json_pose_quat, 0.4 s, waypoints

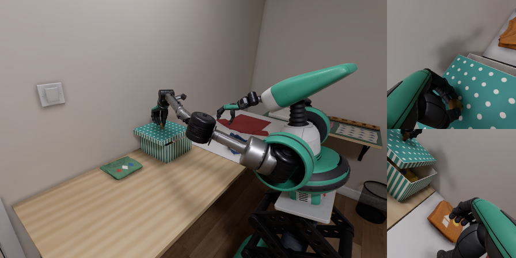R 530 -211 187, 27 0 -96, 95 17 26, 62, tips 15 8 124, 21 85 126, 4 85 125, -12 86 122, -28 88 109. L 747 105 197, 1 -2 -100, -91 41 -1, 14, tips 15 -32 124, 21 -61 125, 4 -61 125, -12 -56 122, -28 -57 109. Base. Camera -33 860 648, 54 -73 -41, -79 -61 5
{"right": {"position": [0.530, -0.211, 0.187], "rotation": [0.102, 0.639, 0.757, 0.087], "gripper": 0.062, "thumb": [0.015, 0.008, 0.124], "index": [0.021, 0.085, 0.126], "middle": [0.004, 0.085, 0.125], "ring": [-0.012, 0.086, 0.122], "little": [-0.028, 0.088, 0.109]}, "left": {"position": [0.747, 0.105, 0.197], "rotation": [0.002, 0.542, -0.840, 0.010], "gripper": 0.014, "thumb": [0.015, -0.032, 0.124], "index": [0.021, -0.061, 0.125], "middle": [0.004, -0.061, 0.125], "ring": [-0.012, -0.056, 0.122], "little": [-0.028, -0.057, 0.109]}, "base": [0.000, 0.000, 0.000]}

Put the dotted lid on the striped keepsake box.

{"right": {"position": [0.529, -0.211, 0.187], "middle": [0.004, 0.086, 0.126]}, "left": {"position": [0.755, 0.076, 0.190], "rotation": [0.001, 0.542, -0.840, 0.014], "gripper": 0.000, "thumb": [0.018, -0.058, 0.114], "index": [0.020, -0.045, 0.119], "middle": [0.004, -0.051, 0.120]}}
